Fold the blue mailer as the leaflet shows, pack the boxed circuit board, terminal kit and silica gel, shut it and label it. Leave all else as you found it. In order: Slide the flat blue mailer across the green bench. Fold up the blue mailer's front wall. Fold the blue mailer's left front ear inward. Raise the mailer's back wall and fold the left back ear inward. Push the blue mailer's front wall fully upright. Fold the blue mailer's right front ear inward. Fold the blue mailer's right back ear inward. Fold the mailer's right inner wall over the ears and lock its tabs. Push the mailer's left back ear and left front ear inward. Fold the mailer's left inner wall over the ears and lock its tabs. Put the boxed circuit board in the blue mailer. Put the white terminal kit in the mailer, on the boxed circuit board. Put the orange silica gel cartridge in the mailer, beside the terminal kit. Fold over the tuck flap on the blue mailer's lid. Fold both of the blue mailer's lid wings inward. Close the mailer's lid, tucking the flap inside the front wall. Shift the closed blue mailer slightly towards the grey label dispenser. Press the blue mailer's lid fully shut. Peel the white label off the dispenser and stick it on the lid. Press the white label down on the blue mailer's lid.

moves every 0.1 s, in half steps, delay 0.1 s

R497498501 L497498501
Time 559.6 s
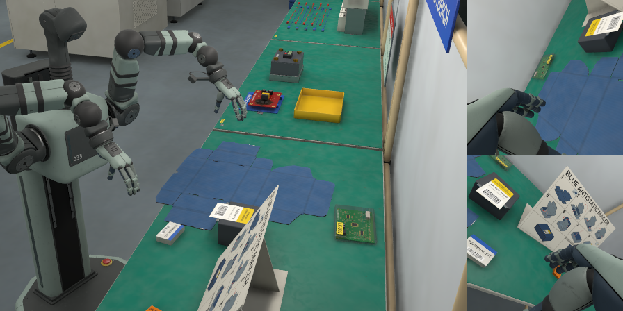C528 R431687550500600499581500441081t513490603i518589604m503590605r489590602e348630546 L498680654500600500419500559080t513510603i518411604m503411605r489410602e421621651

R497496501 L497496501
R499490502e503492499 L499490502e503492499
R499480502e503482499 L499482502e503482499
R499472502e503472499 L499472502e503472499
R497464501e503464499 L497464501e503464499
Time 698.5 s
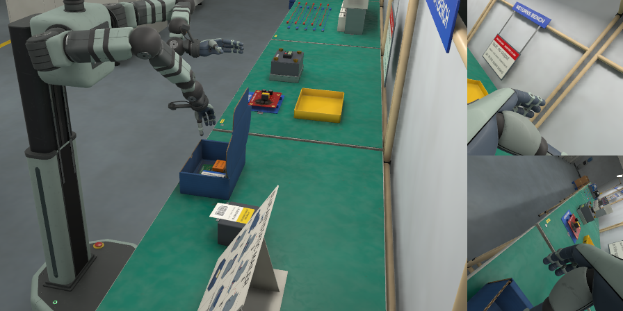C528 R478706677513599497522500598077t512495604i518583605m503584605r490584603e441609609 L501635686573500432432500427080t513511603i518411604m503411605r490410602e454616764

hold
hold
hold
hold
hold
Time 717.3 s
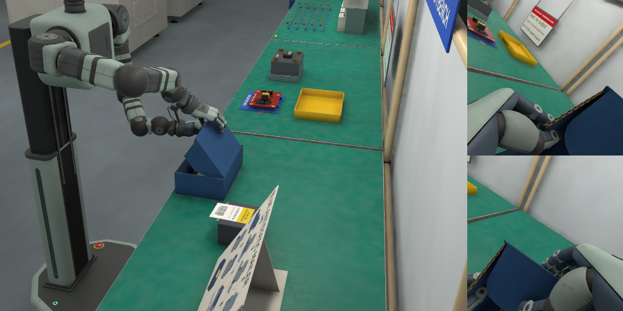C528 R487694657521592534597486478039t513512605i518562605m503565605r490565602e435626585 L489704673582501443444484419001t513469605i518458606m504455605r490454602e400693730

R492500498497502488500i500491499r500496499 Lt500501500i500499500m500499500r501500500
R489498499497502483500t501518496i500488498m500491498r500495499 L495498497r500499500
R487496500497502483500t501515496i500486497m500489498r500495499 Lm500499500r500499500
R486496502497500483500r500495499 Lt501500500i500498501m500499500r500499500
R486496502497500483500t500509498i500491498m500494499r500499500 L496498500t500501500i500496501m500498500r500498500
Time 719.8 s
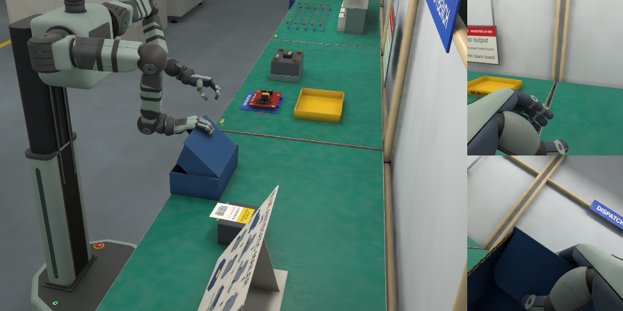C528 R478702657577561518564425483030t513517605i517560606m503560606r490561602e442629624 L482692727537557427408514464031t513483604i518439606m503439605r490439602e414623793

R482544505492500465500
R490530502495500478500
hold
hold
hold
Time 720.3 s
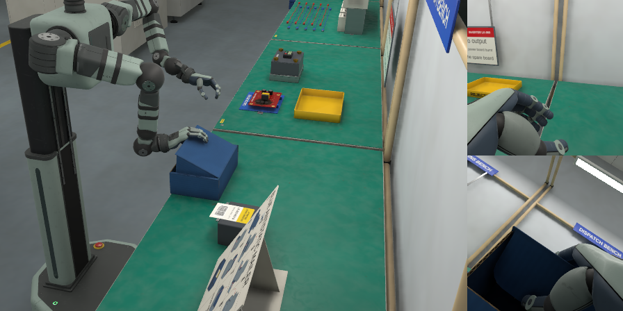C528 R475709658588545515547413487031t513517605i517560606m503560606r490561602e439640630 L482692727537557427408514464031t513483604i518439606m503439605r490439602e414623793

hold
R506500496508500535500t499501500i500498500m500499500
R511498496516500565500t500501500i500499500
R505496498516498559500t500501500i500501500m500501500r500501500
R495502502512498539500t500501500
R490504502508498530500t500501500i500502500r500501500
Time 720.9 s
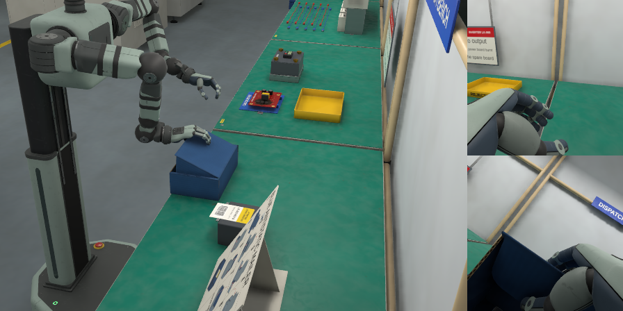C528 R476709658567571521574436480035t513514605i517560606m503563606r490563602e443627618 L482692727537557427408514464031t513483604i518439606m503439605r490439602e414623793

R490504502509500528500t501501500m500499500
R488504503510500531500t501499499i500503499m500500499r500501500
R487506505509498533500t501497499i500507500m500503499r500504500
R487508505510498534500t501495499i500509500m500505498r500506499
R487510505510500534500t500493499i500510500m501507498r500509499
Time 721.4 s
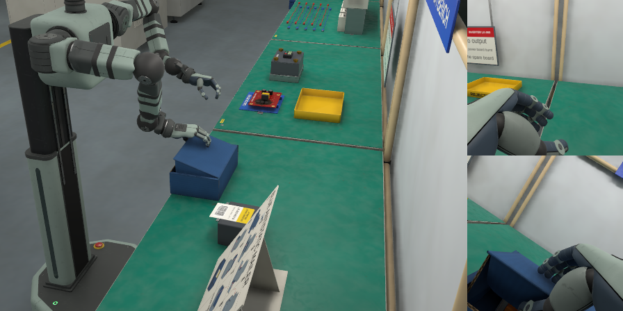C528 R474710659547585526588458477049t513507605i518566606m503571606r490571602e441627602 L482692727537557427408514464031t513483604i518439606m503439605r490439602e414623793

R489512504509500533500t500492499i500509499m501507498r500509499
R492514503510498531500t500494500i500506500m501505499r499506500
R495516502509498528500r499503500e472544451
R496516500508498526500m500501501r499500501e474540466
R496520498507500519500m500499501r499498501
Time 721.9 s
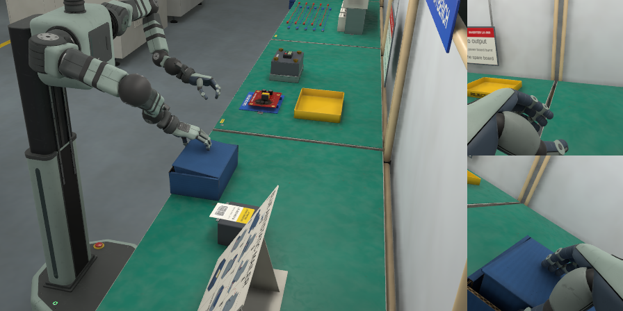C528 R472713659524592532595484475065t512501604i518577606m504580604r490583601e433638587 L482692727537557427408514464031t513483604i518439606m503439605r490439602e414623793

R496524500504500511500t501504500i500498500m499497501r499494501
R496528500502498510500t501514500i500493500m499494501r498489502
R496532500t501522499i500489500m499491501
Rr498488502
Rt501514500i500499500m498492501
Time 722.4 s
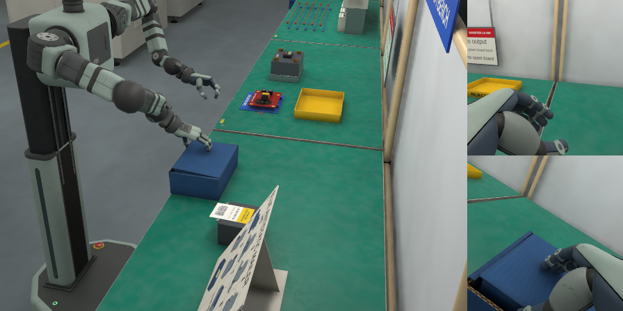C528 R472713659522592533596487474059t513503604i518568606m505582604r491585600e433639587 L481691727537557427408514464031t513483604i518439606m503439605r490439602e414623793

Rt500509500i500504500m498493501
Rt500506500i500506500m498494501
R496528498t500504500i500506500m498495501
R496516500t500503501i500505500
R496502500t500502501
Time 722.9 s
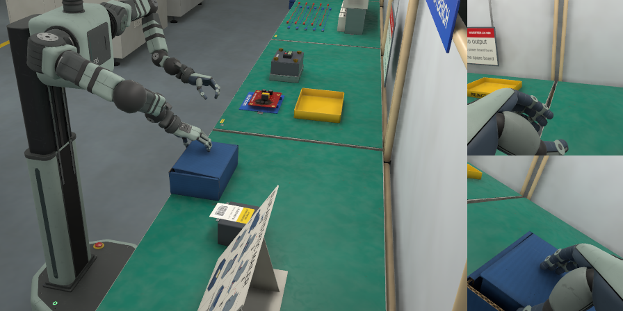C528 R472713659522592532596486474063t513502604i518573606m505582604r491585600e433639586 L481692727537557427408514464031t513483604i518439606m503439605r490439602e414623793

R494488499i500502500m499496502
R494476499t501507500i500499500m499496501
R494466499t501515500i500494500m500496500
R494466499t501520499i500491500m500495500e493506492
R496478500t500494499i500503499m500501500r500504500
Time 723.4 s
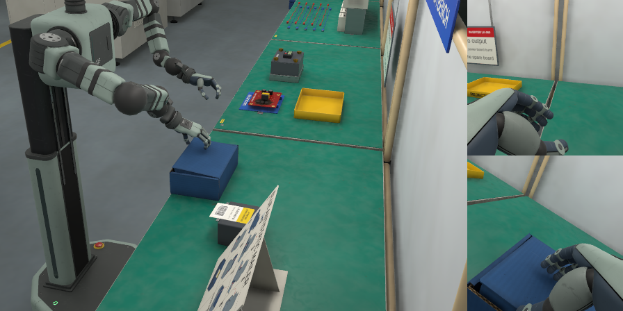C528 R472708659518592534596491475051t513511605i518572606m503576605r489573602e432640584 L482692727537557427408514464031t513483604i518439606m503439605r490439602e414623793

Rm500502500
Rt499487500i500507500
hold
R494496484507504503500t500504500i500495500m500497500r500497500 L497506492494500499500t500498500i500503500m500502500r500502500
R486486440527512513500t500505500i500495500m500495500r500495500 L496528467475502501500t500495500i500506500m500504500r500505500
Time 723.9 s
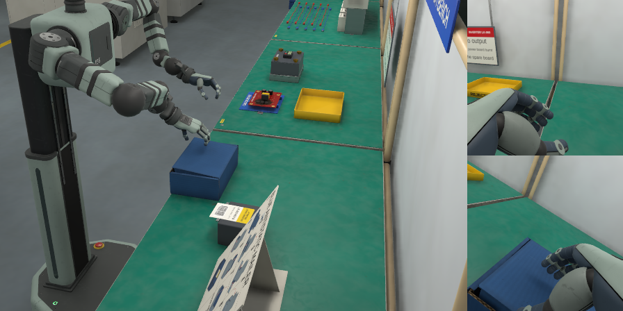C528 R471706659517592534596492475062t512502605i518577605m503577605r489577602e431640583 L482692727537557427408514464031t513483604i518439606m503439605r490439602e413624793

R479476399549522519500i500496500m500495500r500495500 L496550443459504503500i500506500m500504500
R476470382565528518500t500505500i500495500m500495500r500495500e369484360 L496558429456508503500t500496500i500506500m500504500r500505500
R476472382574532513500i500495500m500495500r500495500e347500380 L497558428462512502500t500496500i500506500m500504500r500505500
R476474387577532506500t500504500i500495500m500495500r500495500e340506408 L497558432469516501500t500496500i500506500m500504500r500505500e501594461
R477478391578530495500t500504500i500495500m500495500r500495500 L500558436476520500500t499496500i500506499m500505500r500505500e510580456
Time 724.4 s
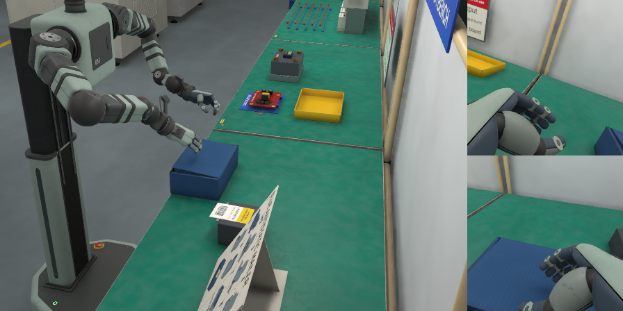C528 R466700634518566573587524457046t513510605i518568605m503569605r489569602e397637552 L482704710530530409405500469017t513476604i518448606m503445605r490446602e410652786

R477480391574528480500t500504500i500495500m500495500r500495500 L502556436482526500500t499496500i500507499m500505500r500505500e513570453
R477500396564522468500t500504500i500495500m500495500r500495500 L502556435489530499500t500496500i500506500m500505500r500505500
R482550423542510463500t500504500i500495500m500495500r500495500 L503554433496532498500t500496500m500505500r500505500
R487594449517500459500t500504500i500495500m500495500r500495500 L504550436501534498500t500495500i500503500m500505500r500505500
R490614469494496462500t500504500i500495500m500495500r500495500 L503540444503528499500t500495500m500505500r500505500
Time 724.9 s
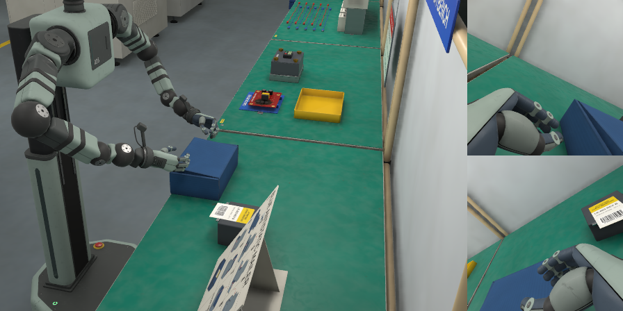C528 R462702610540514590586528457033t513515605i518560605m504561605r490561602e380647550 L481719692505519402400499495003t513470604i518457606m503453605r490454602e416667773

R492608479480496468500t500504500i500495500m500495500r500495500 L498526453504520500500t500495500m500505500
R495586491474496475500t500505500i500495500m500495500r500495500 L491512463503510499500t500495500m500503500
R497560505477496483500t500505500i500495500m500495500r500495500 L490502471t500496499i499503499
R503530521t500505500i500494500m500495500r500495500 L492500476t501489495i499507497m500503498
R507510532496500498500t500505500i500494500m500495500r500495500 L493498481t501492497i499506498m500502499
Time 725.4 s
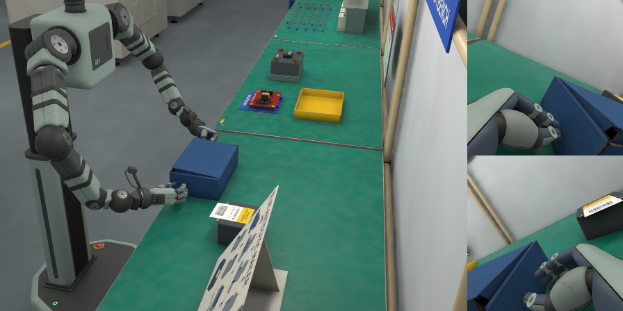C528 R461725607540520589591500459019t513522605i518553606m504553605r490553602e386663561 L480724681493520402400500508000t512465605i518457606m503458605r490458602e420671767

R509502528t500505500i500494500m500495500r500495500 L495498487t501496499i500503499
R506498520t500505500i500494500m500495500r500495500 L497500492m500501500
R503498512t500505500i500494500m500495500r500495500 L496500494
R501498512t500505500m500495500r500494500 L495500491t501492497i499505498m500502499
Rt500505500i500497499m500495500 Lt502487495i499508497m501504498
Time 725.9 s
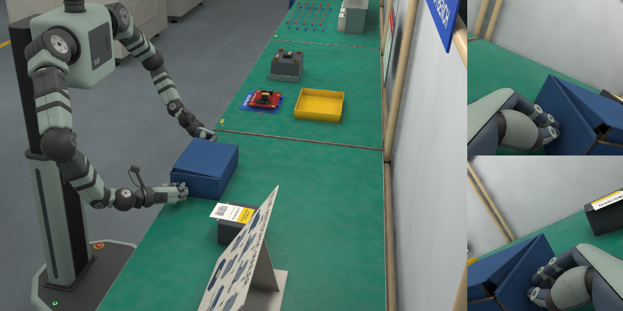C528 R462726612540521589591500459002t512530604i518544606m504545605r489546602e387664562 L480723678493521402400500507000t512464604i518458605m503458605r490458602e420671767

Rt500504500 Lt503484493i499510496m501505498
R505498509t501503501 Lt503484492i499510495m501505497
Rt501501499i500497499m500499499 Lt502486493i499509496
R505494509500500504500t502509496i499492497m500497498 L497494492500502504500t502489495i498507497m500504498
R512482508505502518500t502516493i499488496m500494497e501474479 L505480489503502517500t503482492i497511495m500506497e507486512
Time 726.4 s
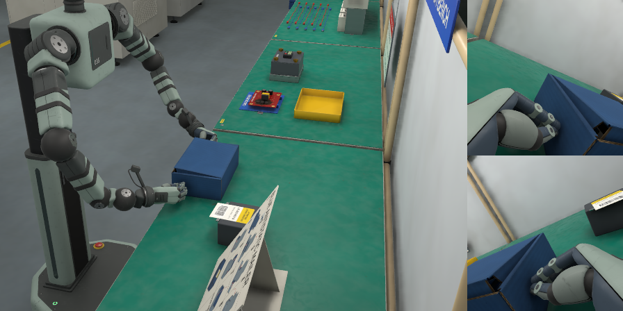C528 R462726612540521589591500459000t512535604i518543606m503542605r489542602e388663562 L480724678493521402400500507000t512462603i520459605m504459605r490458602e420671767

R520468505509502528500t503519492i498487495m500494497e502454468 L512468488507500528500t503482492
R523462502510500534500e506444465 L515462487509500533500
R523460502510498536500t503512495i497493497m501496498 L518462486508500535500
R523464502510498536500t502506497i497499499m501497498 L521466488507500537500
R526464501510498536500t502507497 L524466487508500535500t503488495i498508497m500505498
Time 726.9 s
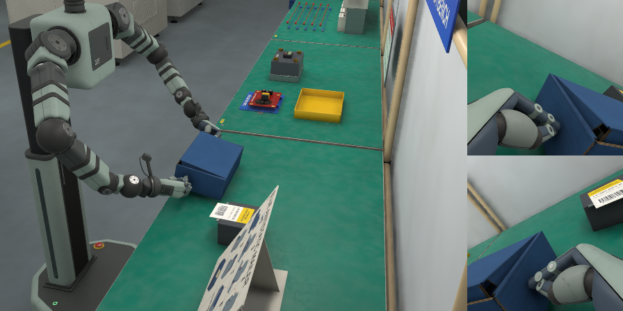C528 R467718611535525590587527459000t511541602i519536603m503541605r489542602e389650553 L484716676487525404404473506000t511460603i519460605m504458605r490458602e426663772

R529468500510498536500t503509496i498496498m501496498 L527468486508500535500t501497498i499502499m499502499
R530468501510498536500t504511495i499495497 L528470487508500535500t501501500i500501500m499501500
R531470499510500536500 L528470487508500535500i501501500
R527472500507500532500t502504499i501499500m500497499 L525474490507500532500t501499499
R516482503504498520500t501497501i501503501m500499500 L513484491504500520500t501494497i499504498m500502498
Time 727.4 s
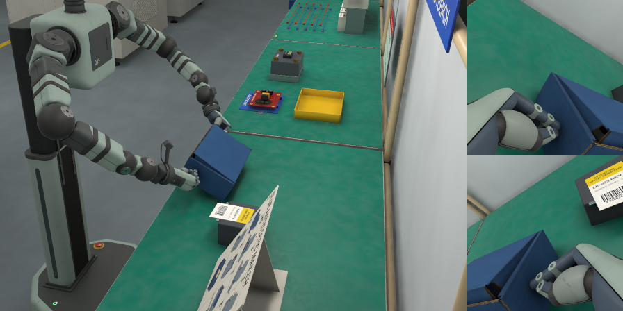C528 R475711609527527593574556463000t511541602i518537604m503542605r489542602e394640551 L492709674478527406417444503000t511463603i519458605m503458606r490458602e437656769

Ri501503501 L501492494t502489496i499507498m501503498
Rt500496500i501503501m500500499 Lt503481492i498511495m501505497
Rt500498500m500500499
Lt503486494i497508496
R497500507499500497500i502503501m500499500 L494500495499502497500t502492497i497503499m501505498
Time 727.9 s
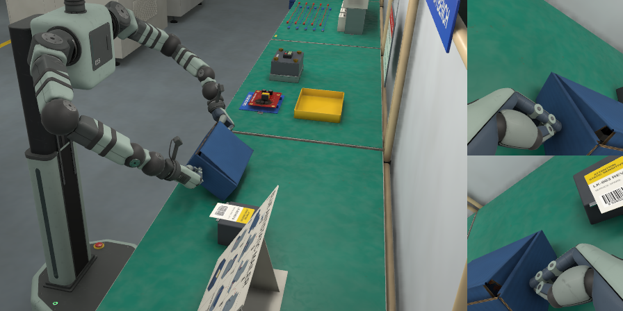C528 R476710609525527593571560464000t510539602i519538604m503542605r489542602e394639551 L493708674477527407421439502000t512458602i520463604m503458605r490458602e438656769

R489508508498500486500t500498500m500499500 L488508497496502485500t502493497i497502499m501504498
R481516511495500473500 L479516497492502474500t502494498
R477522511493500468500t499498500 L474524499492502470500t503495498i499502499e464530505
R479522512492498465500 L476526500492502465500t503491495i500504498
R481524513490498464500 L478528500490500464500t502498499i501499501m500502499
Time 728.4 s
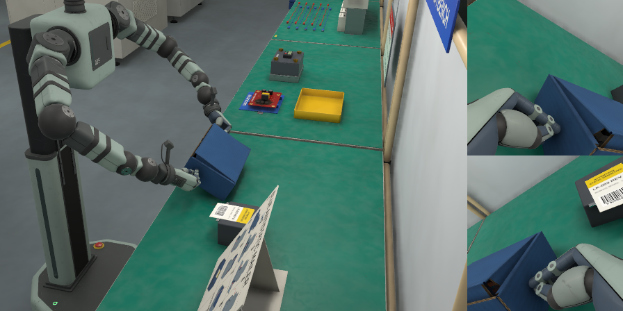C528 R473714610530526592580545461000t510538601i519537604m503542605r489542602e391645552 L490711675481526405411455505000t511459602i518463604m503458606r490458602e431660770

R483528512491500463500m500500501 L480530499490500464500t501502500i501497501m500501499
R486530511493500463500i502505502 L481532498490502464500t500503501i501496502m500501500
R489530510492500465500e495560533 L484532497492502465500t500503500
R490526511493500468500 L484530497492500470500t500502500i501497501
R490522511493498472500 L487526496492500474500
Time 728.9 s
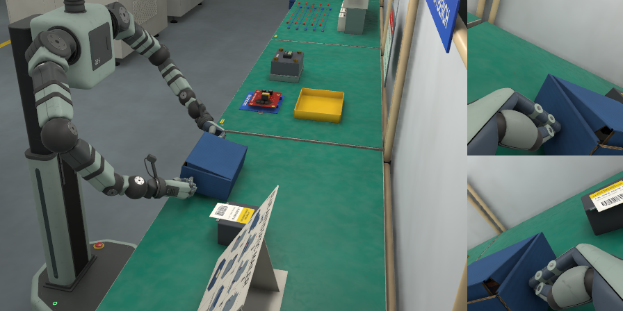C528 R470722610538523590590514458000t510538601i519538604m502542606r489542602e390659559 L487720676489523403401486507000t511460602i519462604m503458606r490458602e425668767

R492516512494498480500m500500499 L487520496494502480500t499502500
R493510505498500486500 L491510500496502485500i502496501
R490500489 L497500516i502496502
R488492470500500496500t499498500i502504501 L504492533499500497500
R484488455 L510488549
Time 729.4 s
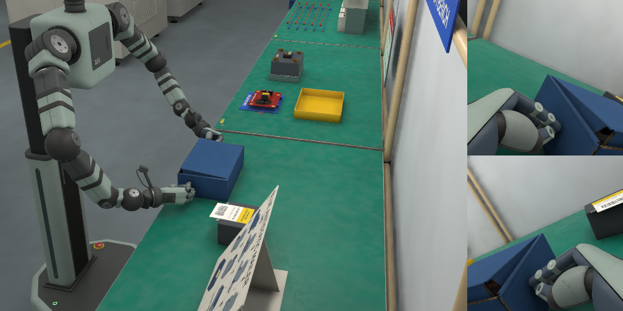C528 R468725609541521589591501458000t510538601i521541605m502543606r489542602e389663562 L486723678492521403400499508000t511461601i520460605m503458606r490458602e423671766

R486488456 L509488546m499500500
R492492474 L506492529
Ri501502501
R498498499i500502501m500499500
Rt499500501 Lm501500500
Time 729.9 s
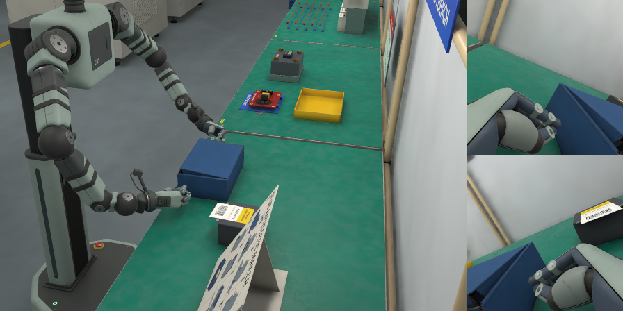C528 R466723602541521589591500458000t510537601i521540605m502543605r489542602e387661560 L488721686492521403400500508000t511461601i521458605m502458606r490458602e423668769

R499488502507500508500 Li500501500
R501460507532498526500
R504434511551498546500t498500500i500499500 Lt498501500
R503420512558498559500 Li499500500
R504412515553500565500e474420457
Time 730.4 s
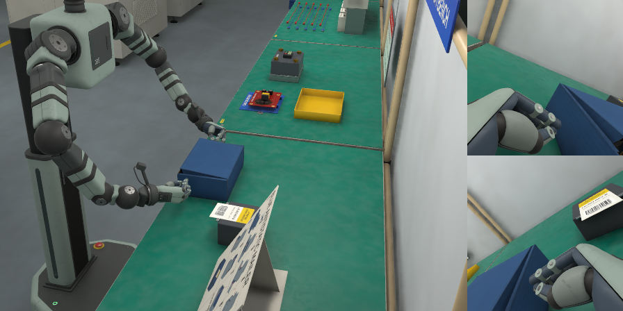C528 R466713603537506593587532463000t510538602i520541605m502542606r489542602e385650553 L488721686492521403400500508000t511461601i521459605m503458606r490458602e423668769

R503402517542504571500
R505404527526508576500i499500500
R508430548498508579500i499499500 Li500501499
R513464566472506573500
R518496579448502557500m501499499
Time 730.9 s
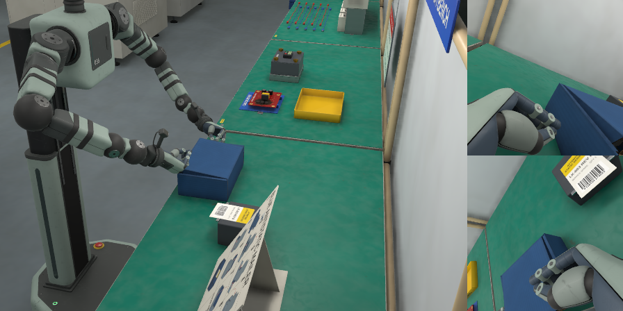C528 R469692612541511591545584469000t510538602i520540605m502542606r489542602e386630547 L487721686492521403400500508000t511462601i520459605m503458606r490458602e423668769

R523516586434500541500
R522526588431502525500e675478597 Li499501500
R521528590434504508500t499500500i499500500e665492628
R518532588444506496500
R516536583459510485500i499499500
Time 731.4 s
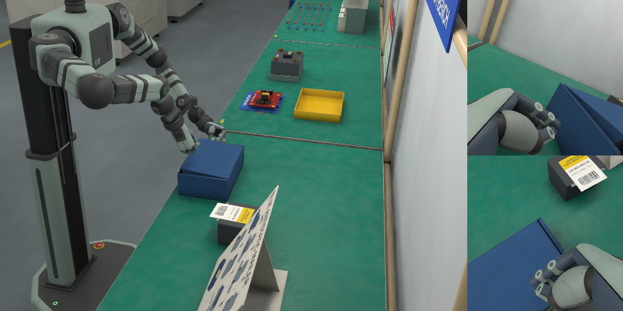C528 R475698633535566567524562426000t510537602i519540605m503543606r489542602e427624572 L488721686492521403400500508000t511462601i520459605m503458606r490458602e423668769

R508542557476508486500
R501542525
R497530501
hold
R496502498
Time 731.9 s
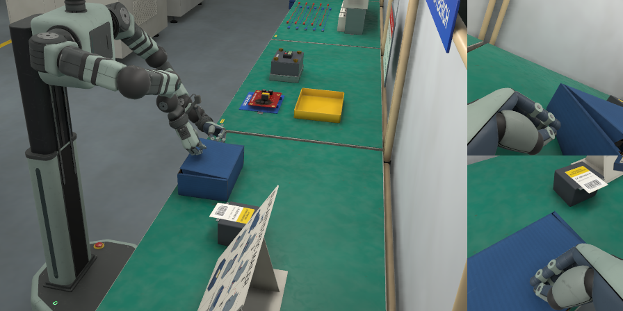C528 R477707642542572555525549416000t510537602i519540605m503543606r489542602e435629586 L488721686492521403400500508000t511462601i520459605m503458606r490458602e423668769

hold
Rt499499500
hold
Rm500499500
R497498496 Lm500501499
